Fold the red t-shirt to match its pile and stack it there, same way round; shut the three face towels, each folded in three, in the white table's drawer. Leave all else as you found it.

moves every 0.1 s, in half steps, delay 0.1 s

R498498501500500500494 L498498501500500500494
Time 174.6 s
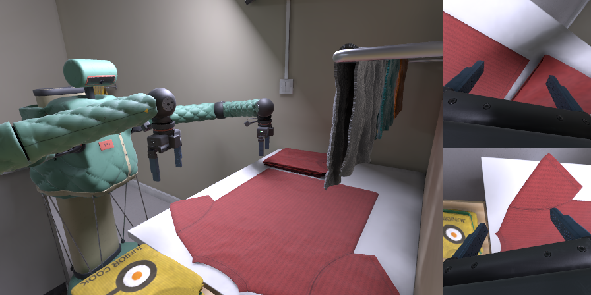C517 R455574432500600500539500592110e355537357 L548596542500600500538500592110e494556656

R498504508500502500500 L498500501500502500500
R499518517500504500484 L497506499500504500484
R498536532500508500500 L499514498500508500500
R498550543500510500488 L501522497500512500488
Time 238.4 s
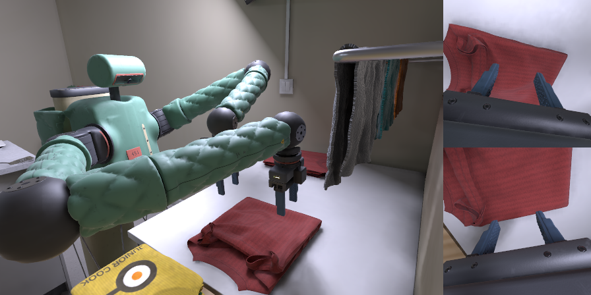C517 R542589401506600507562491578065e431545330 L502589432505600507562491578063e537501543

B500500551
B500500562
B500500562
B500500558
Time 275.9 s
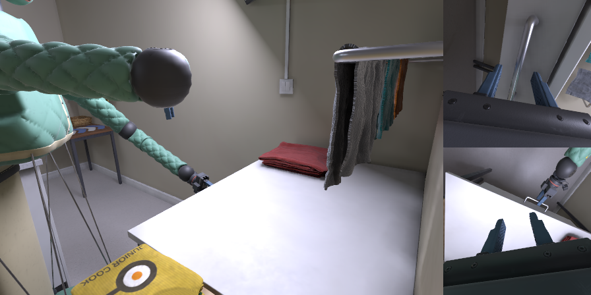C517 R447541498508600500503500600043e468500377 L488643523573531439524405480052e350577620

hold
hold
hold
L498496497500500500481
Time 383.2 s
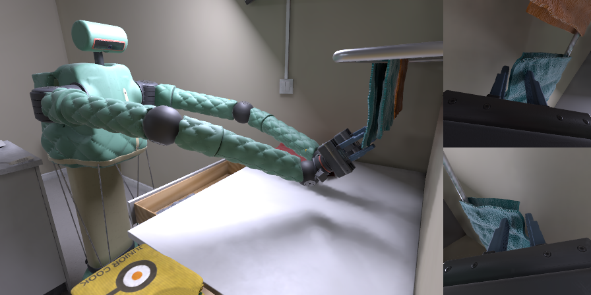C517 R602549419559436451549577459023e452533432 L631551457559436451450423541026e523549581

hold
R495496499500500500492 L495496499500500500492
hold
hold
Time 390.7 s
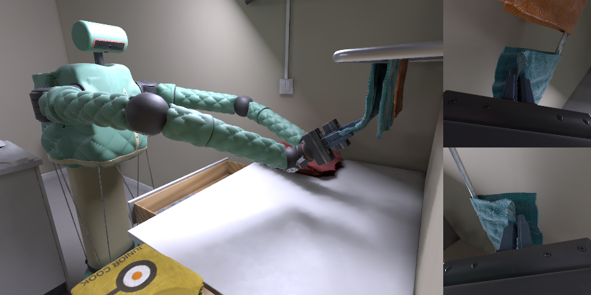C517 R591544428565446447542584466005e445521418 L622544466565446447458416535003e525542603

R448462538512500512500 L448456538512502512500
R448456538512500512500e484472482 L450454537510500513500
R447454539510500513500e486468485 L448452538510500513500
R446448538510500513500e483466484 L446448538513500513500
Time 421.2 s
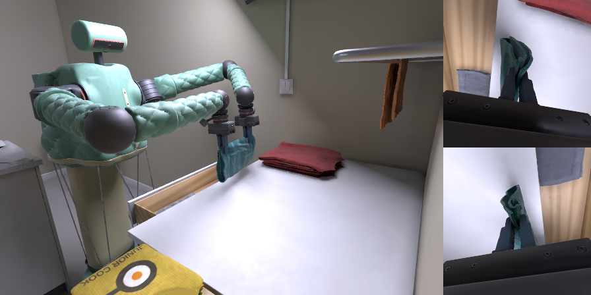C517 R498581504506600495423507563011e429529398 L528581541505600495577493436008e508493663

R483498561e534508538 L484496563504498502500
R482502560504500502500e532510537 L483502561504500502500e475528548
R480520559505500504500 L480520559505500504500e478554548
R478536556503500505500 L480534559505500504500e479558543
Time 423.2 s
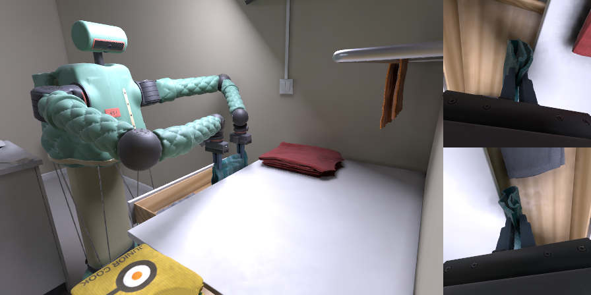C517 R491609529501600500423501563011e439547414 L521610565500600499577500436008e498514683

Le509486488
Le513470478
Le513464478
Le513462476
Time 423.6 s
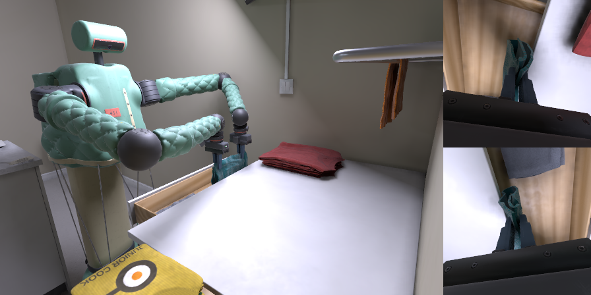C517 R491609529501600500423501563011e439547414 L521610565500600499577499436008e498511682

Le514460473
Le515456470
Le514456468
Le512456469
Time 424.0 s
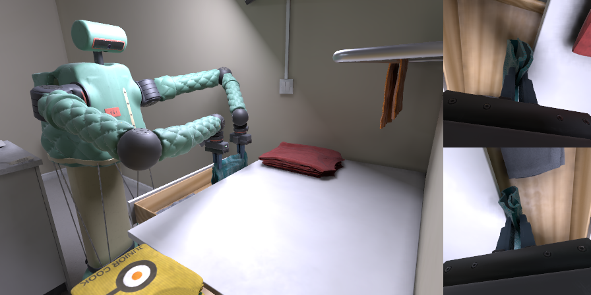C517 R491609529501600500423501563011e439547414 L521610565500600499577499436008e499503679

Le513456467
Le513454464
Le513462467
hold
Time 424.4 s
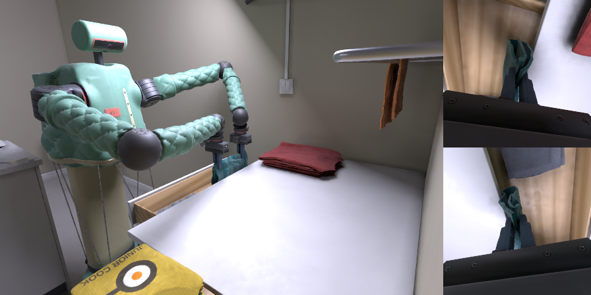C517 R491609529501600500423501563011e439547414 L521609565500600499577499436008e501492674

hold
hold
R499498498
R500498500 L501496502 B500499500
R502498503 L503496505 B499497500
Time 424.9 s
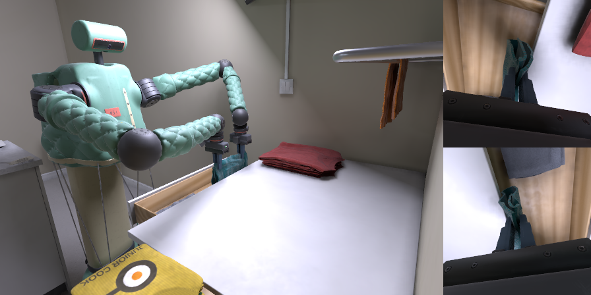C517 R491609529501600500423501563011e439547414 L521610565500600499577499436008e501491674

R505496509 L508494509 B499494500
R509496511 L510494513 B498491500
R513496513 L514496515 B498489501
R514498515 L513496518 B497488501
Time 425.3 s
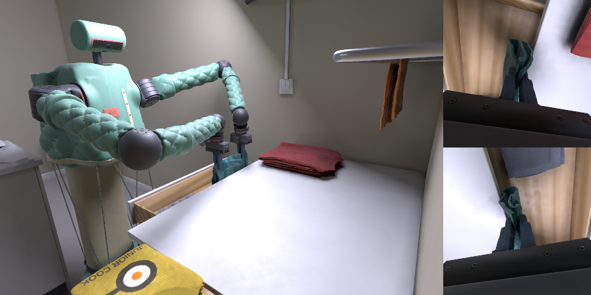C517 R491609529501600500423501563011e439547414 L521609565500600499577499436008e498492674

R516498518 L517496520 B497487500
R518498522 L519498524 B497485500
R519496524 L520496525 B497484500
R520498521e521500531 L519496524 B496484500
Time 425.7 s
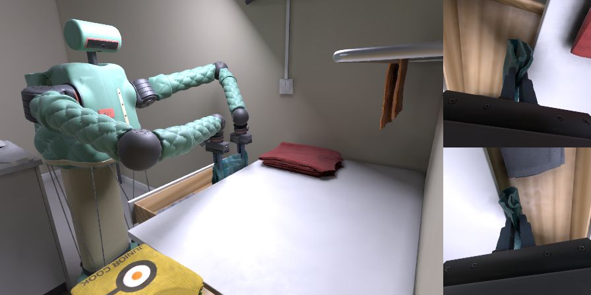C517 R491609529501600500423501563011e438547415 L521610566500600499577499436008e490495674

R518496522e520498530 L519496524 B496485500
R518496522 L519498524 B497485500
R517496520 L518496522 B497486500
R517498516 L516496518 B497487500
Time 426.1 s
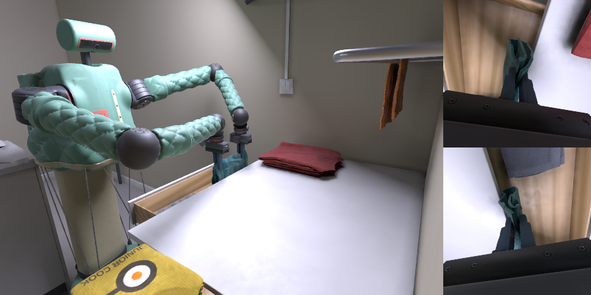C517 R491609529501600500423501563011e438547415 L521609566500600499577499436008e485497673

R513498513 L515496517 B498489501
R510498513 L511496514 B498491500
R508498509 L507498512 B498493500
R503498505 L504496507 B499495500
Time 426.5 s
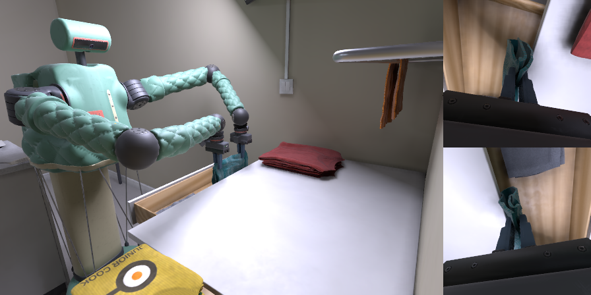C517 R491609529501600500422501563011e437547416 L521609566500600499577499437008e479499672

R498496501
hold
hold
hold
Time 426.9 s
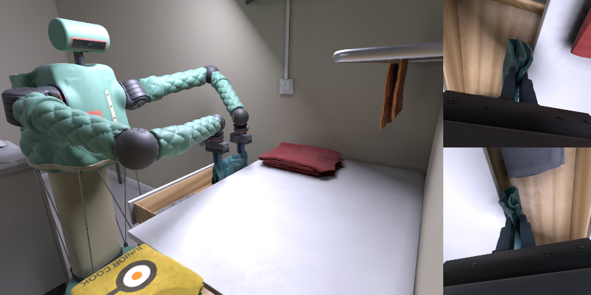C517 R491609529501600500422501563011e436547416 L521609566500600499577499437008e478499672

L496496500
hold
hold
hold
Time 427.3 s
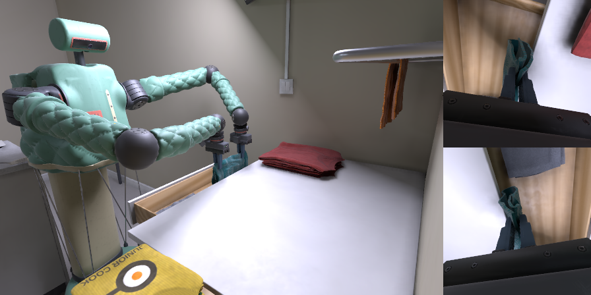C517 R491609529501600500422501563011e436547416 L521609566500600499577499437008e478499672

R497498499 L497498499
R497508499 L497506499
R495518499 L496518500e513516490
R493532500 L495530503e512530493
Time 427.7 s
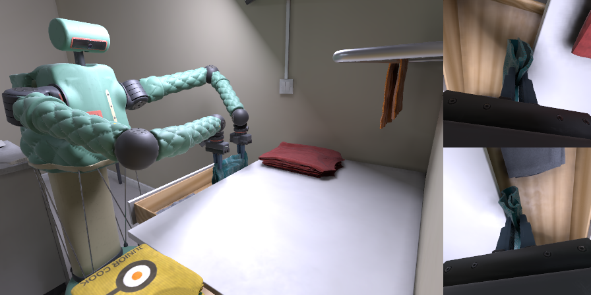C517 R491610529501600500423501563011e436547416 L521610565500600499577499437008e479499671

R491538501 L491540505e511542496
R487542506 L489542509e507544500
R483536510499500498500 L484538512501500497500e501540506
R477534516 L478534518500500496500e491540517
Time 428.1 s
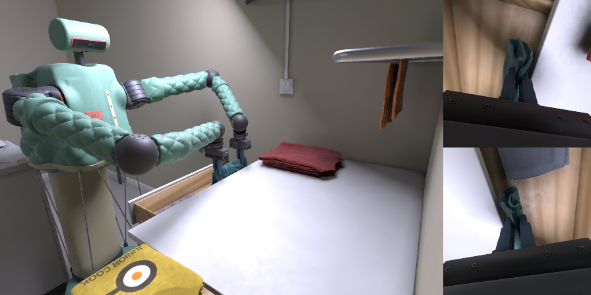C517 R490618530501600500422501563011e436552416 L520618566500600499577500436008e479507673

R472532519496500498500 L471532522497500495500e482546525
R469530521496500498500 L471532525e481544526
R471530522498500497500 L474530523498500497500e484540519
R472534519498500497500 L473532521498500497500e485536518
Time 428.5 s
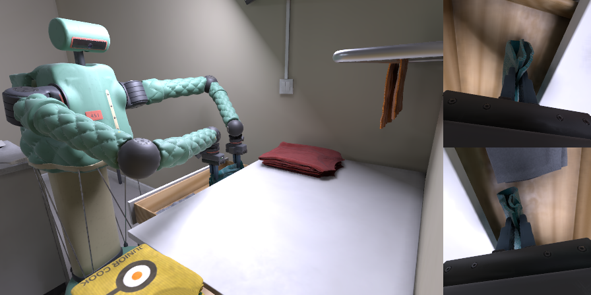C517 R485626534502600498423503563011e436555419 L515626570502600498577497436008e474516679

R472532519 L473532521498500497500e486528515
R472530519498500497500e503516517 L474532523e484528517
R473532521e505522523 L474532523498500497500e483528515
R473532521497500499500e503526524 L474532523e487524513
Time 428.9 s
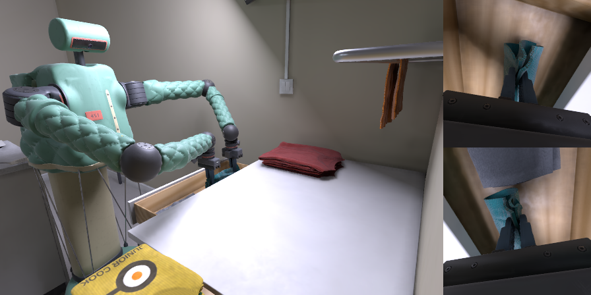C517 R479634538505600497423506563011e436560423 L509634575504600496577494436008e468524685

R472534519 L473532521
R472534519 L475534520
R474534518 L475534520
R474536518 L475536520e496518500
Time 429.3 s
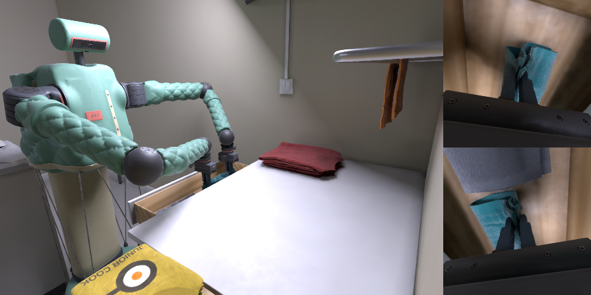C517 R475640542505600496423507563011e436564425 L505640579505600495577493436008e466526687

R474534518500500500500 L475534520503498501500
R479526515501500502500 L478528518
R483520510 L486518511
R489510504 L492510507
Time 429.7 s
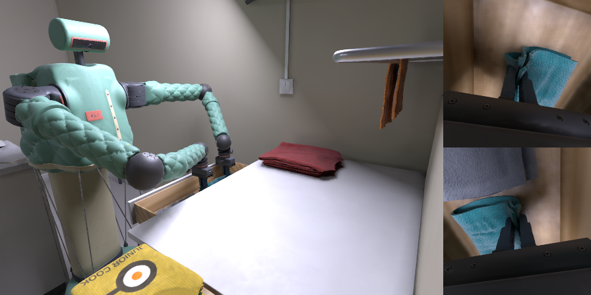C517 R470648546504600496423506563011e435570428 L500648582504600496577494437008e464528688

hold
R497498499
hold
R497498499501500502505
hold
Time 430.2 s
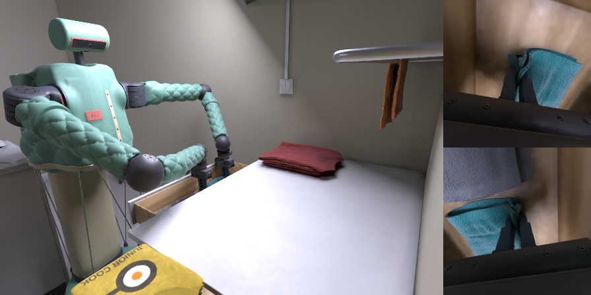C517 R469649547504600496423506563011e435571429 L499649583504600496577494437008e464529688

R496498498500500500510 L498498501502500499510
R496496500500500500506 L498496501
R496494500500500500509 L496494500503500501522
R495490503 L494490501
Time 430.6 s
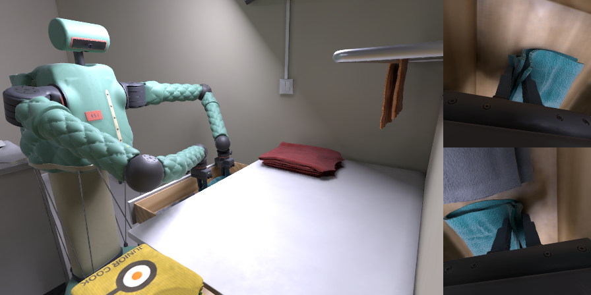C517 R469649547504600497423505563022e435571429 L499649584504600497577494437028e464529688

R495484503501500502517 L494484501501500502510
R493470504 L495470503501500502500
R494454501504500502506 L494454501502500503505
R497434499505500504500e508474493 L496434500504500502500
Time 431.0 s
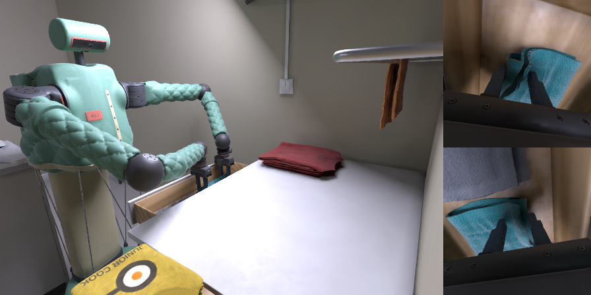C517 R468645547503600497423504563046e435570429 L499645584503600498577496437045e463528689

R502420496e511464491 L500420496504500502500
R505414492e513458494 L505414492501500502500
R507418489499500498503 L508418490499500498503
R511420484495500496500 L511420484497500495500
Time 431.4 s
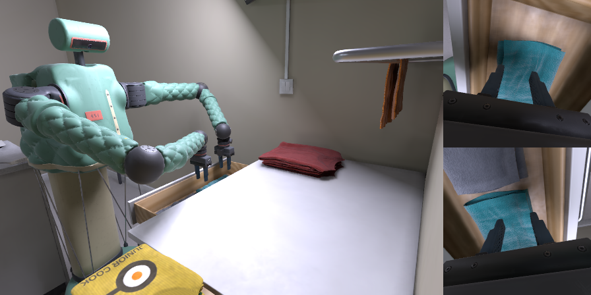C517 R469629546501600499423501563049e437563426 L499629583502600499577498437048e458526693

R514424480494500494500 L514424477494500494500
R519424474494500494500 L517426474494500494500
R521426469494500494500 L521426469494500494500
R519440470494500494500 L519438470497500495500
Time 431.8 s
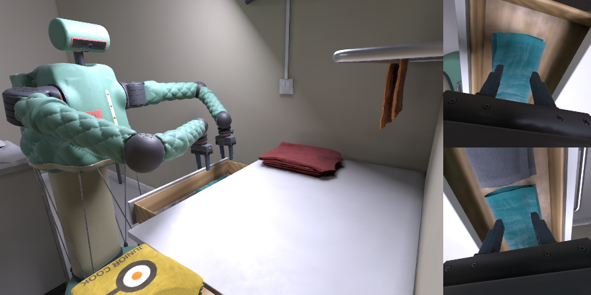C517 R473614542505600495423507563049e439553423 L503614579506600495577493437048e456524694

R514456477497500495500 L514454477497500495503
R507476489 L507476489
hold
hold
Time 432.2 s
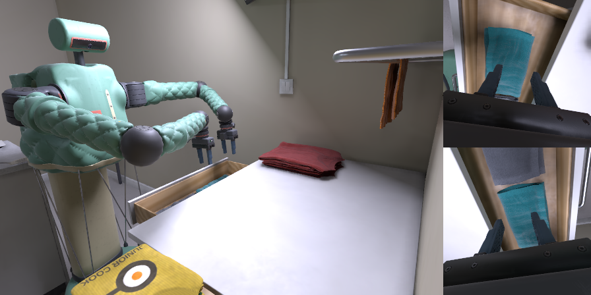C517 R476606538508599494423510563049e439546420 L506606575508599494577489437051e457523693

hold
hold
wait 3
L496496498
hold
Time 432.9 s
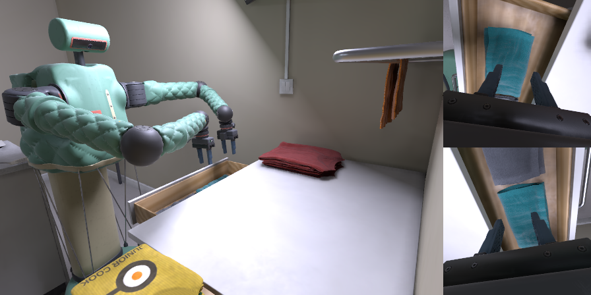C517 R476606538508599494423510563049e439546420 L506606575508599494577489437051e457523693

hold
hold
R509484483495500496500e503478498 L509482483495500496500
R522468463491498489503 L521468466491498489500
R536448441487498482500 L537450445487498482500
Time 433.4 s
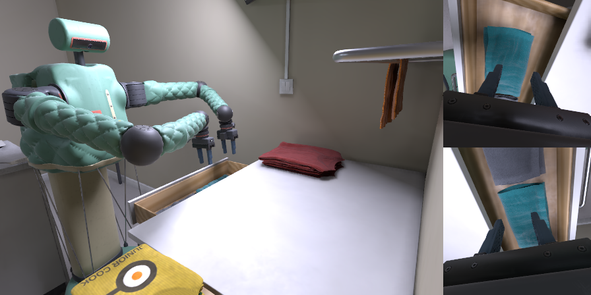C517 R477606537509599492423512563049e439545420 L507605574509599492577488437051e458523693

R544440426482496478500 L548440429483498480500
R551434418481496476500 L555434420481496476500
R551438418481496476500 L555438420480496475500
R552444420480498475500e492468486 L553442421480496475500e542480461
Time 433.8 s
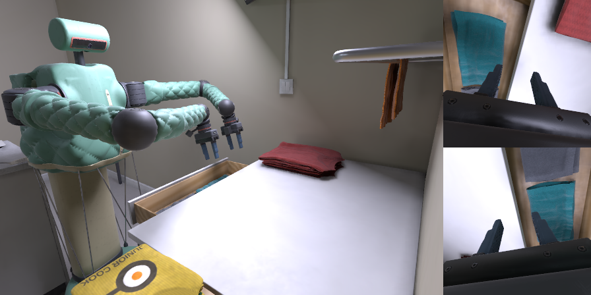C517 R486594523524595482425530559052e437531413 L517594560523596482575470441051e464522688

R552448420480498475500e486440473 L553446421480496475500
R548456417480496475500e482430471 L552452420480496475500e544486457
R550454413479496473500e479438469 L551458418479498473500
R548466417481496472500e478464471 L549466419481496472500
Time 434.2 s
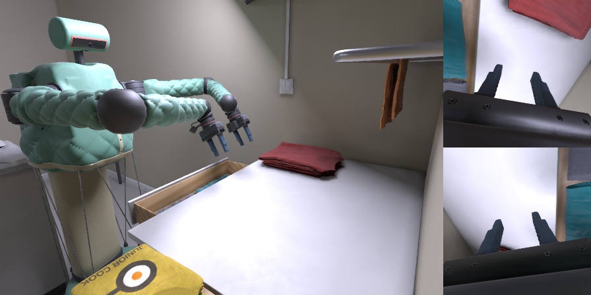C517 R498583506541586470431551551052e433517405 L529583544541586470569449449051e473517680

R553460414479496469500 L552460415479496469500
R547470415480496470500 L547468415479496469500
R549468412479496469500 L550468413478496467500
R549470412479496469500e475478471 L549472412479496469500
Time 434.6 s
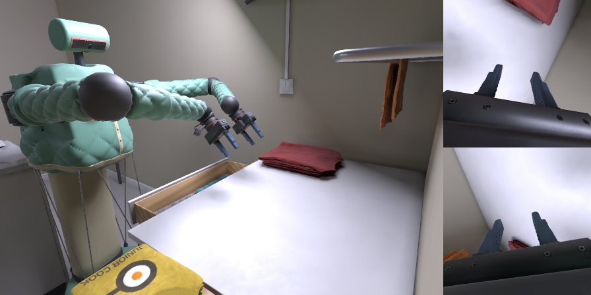C517 R511576486561568459444573539052e426508396 L542576524561568459556427461051e485518667

R549472414479496469500e478478476 L546474414479496469500
R547472415480496470500e479486477 L546474414479496469500
R546474414480496470500e479494477 L546476414479496469500
R548476413479494469500e480498479 L547478411479494469500
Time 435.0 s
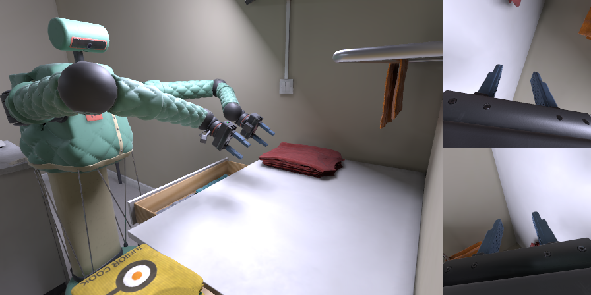C517 R521572470573549453459587528052e422504392 L552571509573549453541413472051e492521657

R548478413479494469500e484506482 L547478411479494469500
R546478414480496470500e484508482 L548480413479496469500
R544478415481496469500e489512486 L549478414480496467500e537546407
R546480414481496469500e489518486 L549482414481494469500e535550399
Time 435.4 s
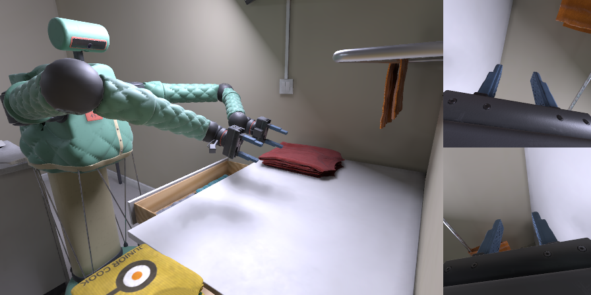C517 R532567453583525450479597513052e417502387 L562567490583525450521403487051e501528641

R544478415483494468500e492522486 L548478413483494468500e532548394
R544482418484494470500e494528490 L548484413484494470500e526550393
R543482416484494470500e498530492 L548484413484494470500e522552389
R543484416484496470500e501534495 L549484414484494470500e518548384
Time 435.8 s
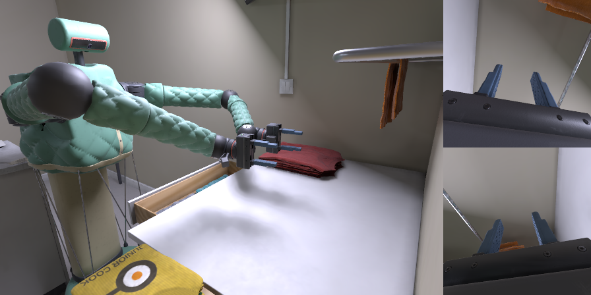C517 R542564435588499452501600500052e414505383 L574564472588500452499400499051e507537621

R543484413484496470500e504538500 L549484412483494468500e513548378
R544484415484494470500e509542504 L551486411483494468500e507550369
R543484416484494470500e514542508 L549486412484494470500e501546366
R543486416484494470500e520548514 L548486410484494470500e495542356
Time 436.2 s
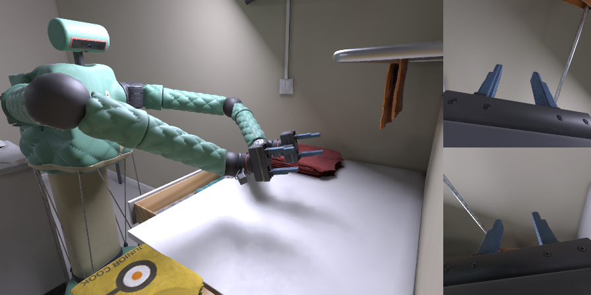C517 R553561417587475456522597490052e413510381 L585561453587475456478403510051e510545598

R540486422485496472500e517566513 L545490416485494472500e487538356
R531488435488496477500e512578509 L537490431488496477500e484532369
R519494451490498483500e512566512 L527492451491496482500e482526394
R506494475 L513494476e486516431
